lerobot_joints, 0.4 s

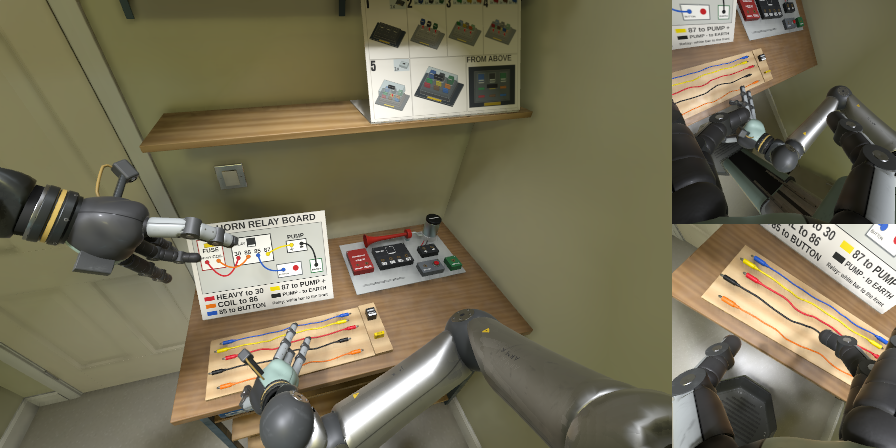R joints 49 14 -111 116 56 -85 107, 418 90 155, 65 24 -72, 58 -78 26, 80, tips 0 -54 145, 23 103 129, 0 43 147, -23 103 129. L joints 89 69 -57 131 -64 24 -118, 449 124 506, 23 -70 -67, -37 -70 61, 78, tips 0 54 145, 23 -103 129, 0 -42 144, -23 -103 129. Torso joints 905. Base. Camera 138 -13 792, 75 -14 -64, -18 -98 0
{"right_j1.pos": 49.1, "right_j2.pos": 14.5, "right_j3.pos": -111.3, "right_j4.pos": 116.5, "right_j5.pos": 56.2, "right_j6.pos": -85.3, "right_j7.pos": 107.2, "right_grip.pos": 63, "right_thumb_x.pos": 0.0, "right_thumb_y.pos": -54.1, "right_thumb_z.pos": 145.2, "right_index_x.pos": 23.0, "right_index_y.pos": 102.7, "right_index_z.pos": 129.1, "right_middle_x.pos": 0.0, "right_middle_y.pos": 43.2, "right_middle_z.pos": 146.5, "right_ring_x.pos": -23.0, "right_ring_y.pos": 102.7, "right_ring_z.pos": 129.1, "left_j1.pos": 89.2, "left_j2.pos": 68.6, "left_j3.pos": -56.9, "left_j4.pos": 131.4, "left_j5.pos": -64.1, "left_j6.pos": 23.7, "left_j7.pos": -118.3, "left_grip.pos": 62, "left_thumb_x.pos": 0.0, "left_thumb_y.pos": 53.8, "left_thumb_z.pos": 145.0, "left_index_x.pos": 23.0, "left_index_y.pos": -102.6, "left_index_z.pos": 129.3, "left_middle_x.pos": 0.0, "left_middle_y.pos": -41.7, "left_middle_z.pos": 143.5, "left_ring_x.pos": -23.0, "left_ring_y.pos": -102.6, "left_ring_z.pos": 129.3, "t1.pos": 905.2, "forward.pos": 0.0, "left.pos": 0.0, "turn_left.pos": 0.0}

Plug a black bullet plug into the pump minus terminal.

{"right_j1.pos": 49.0, "right_j2.pos": 14.5, "right_j3.pos": -111.2, "right_j4.pos": 116.5, "right_j5.pos": 56.2, "right_j6.pos": -85.3, "right_j7.pos": 107.2, "right_grip.pos": 40, "right_thumb_x.pos": 0.0, "right_thumb_y.pos": -40.1, "right_thumb_z.pos": 145.0, "right_index_x.pos": 23.0, "right_index_y.pos": 102.3, "right_index_z.pos": 129.3, "right_middle_x.pos": 0.0, "right_middle_y.pos": 26.3, "right_middle_z.pos": 146.9, "right_ring_x.pos": -23.0, "right_ring_y.pos": 102.3, "right_ring_z.pos": 129.3, "left_j1.pos": 84.0, "left_j2.pos": 75.1, "left_j3.pos": -58.5, "left_j4.pos": 133.3, "left_j5.pos": -64.1, "left_j6.pos": 21.7, "left_j7.pos": -108.9, "left_grip.pos": 39, "left_thumb_x.pos": 0.0, "left_thumb_y.pos": 39.7, "left_thumb_z.pos": 137.0, "left_index_x.pos": 23.0, "left_index_y.pos": -102.4, "left_index_z.pos": 128.6, "left_middle_x.pos": 0.0, "left_middle_y.pos": -24.6, "left_middle_z.pos": 130.4, "left_ring_x.pos": -23.0, "left_ring_y.pos": -102.4, "left_ring_z.pos": 128.6, "t1.pos": 905.2, "forward.pos": 0.0, "left.pos": 0.0, "turn_left.pos": 0.0}
